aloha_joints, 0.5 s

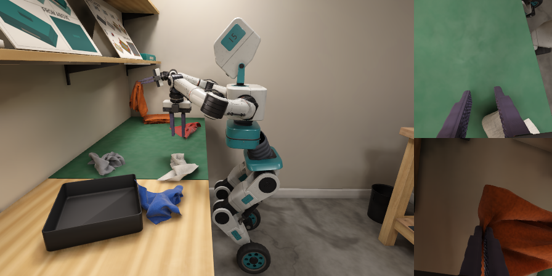R joints 97 50 -77 64 -104 34 96, 788 -383 305, 96 14 -26, -25 -9 -96, 5. L joints 110 63 -90 116 -70 97 -37, 380 255 112, 0 -10 -99, -100 4 0, 39. Torso joints 223. Base. Camera 172 1336 443, 6 -95 -31, -100 -7 2
[1.924, 1.107, -1.571, 2.032, -1.222, 1.697, -0.649, 0.31, 1.697, 0.880, -1.345, 1.123, -1.808, 0.597, 1.684, 0.04, 0.223, 0.000, 0.000, 0.000]

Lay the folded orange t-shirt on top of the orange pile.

[1.924, 1.107, -1.571, 2.033, -1.222, 1.697, -0.649, 0.31, 1.688, 0.898, -1.352, 1.149, -1.806, 0.630, 1.686, 0.00, 0.223, 0.000, 0.000, 0.000]
